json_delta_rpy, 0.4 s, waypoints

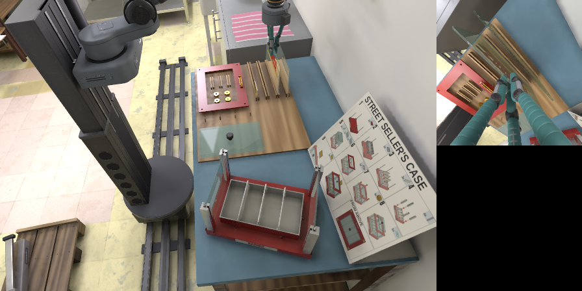R 693 139 165, -1 0 -100, 100 0 -1, 9. Base. Camera 439 -927 875, -3 63 -77, 99 -8 -10

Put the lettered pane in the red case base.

{"arm": {"position": {"x": -43.1, "y": -123.9, "z": 51.9}, "rotation": {"roll": -0.1, "pitch": -0.1, "yaw": 14.8}, "grip": 0.00}}
